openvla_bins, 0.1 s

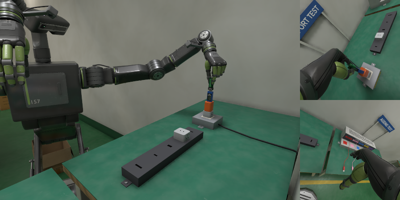R -324 -60 450, -1 96 28, 44 26 -86, 96, tips 15 -12 123, 21 106 124, 4 106 125, -13 107 122, -28 104 102. L 285 -86 819, 2 97 25, -22 -24 94, 1, tips 16 -36 124, 17 -57 126, 7 -45 63, -10 -43 56, -22 -41 51. Base. Camera 358, 1 -96 -28

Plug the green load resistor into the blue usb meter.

128 128 128 128 128 128 255 128 128 128 128 128 128 128 128 128 128 128 128 128 128 128 128 129 128 128 129 128 0 128 128 128 128 129 128 128 128 128 128 128 128 128 128 128 128 128 128
